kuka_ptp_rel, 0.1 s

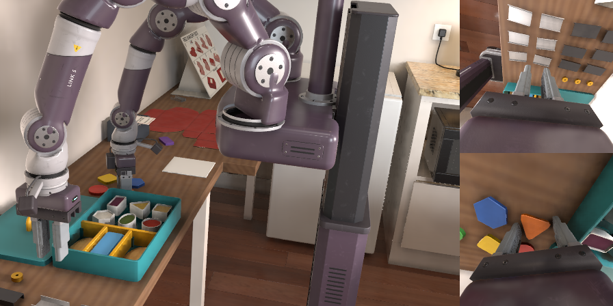R joints -15 55 47 62 0 16 -14, 435 -86 13, 0 0 -100, -49 87 0, 64. L joints 38 34 37 88 -1 21 -128, 360 424 147, -1 0 -100, 100 -1 -1, 24. Torso joints 820. Base. Camera -76 1163 669, 16 -92 -37, -98 -20 6

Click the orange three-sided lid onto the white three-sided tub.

R: PTP_REL {A1 -0.07, A2 0.00, A3 -0.01, A4 0.00, A5 -0.05, A6 0.05, A7 0.10}
R: GRIP(26.6)
